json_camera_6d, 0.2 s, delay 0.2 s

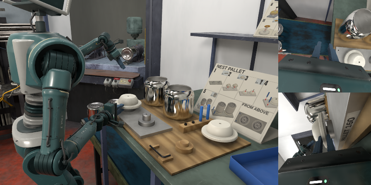R -93 79 1154, 48 -27 83, -1 95 32, 14. L -105 -165 1396, 49 75 45, 37 28 -88, 24. Base. Camera 497, 0 -95 -31
{"right": {"position": [-0.093, 0.079, 1.154], "rotation": [0.879, 0.164, -0.448, -0.014, 0.948, 0.319], "gripper": 0.014}, "left": {"position": [-0.105, -0.165, 1.396], "rotation": [0.789, -0.598, 0.142, 0.374, 0.285, -0.883], "gripper": 0.024}, "base": [0.000, 0.000, 0.000]}

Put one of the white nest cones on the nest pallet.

{"right": {"position": [-0.093, 0.077, 1.153], "rotation": [0.883, 0.152, -0.444, -0.015, 0.954, 0.298], "gripper": 0.027}, "left": {"position": [-0.105, -0.165, 1.396], "rotation": [0.789, -0.598, 0.142, 0.374, 0.285, -0.882], "gripper": 0.024}, "base": [0.000, 0.000, 0.000]}
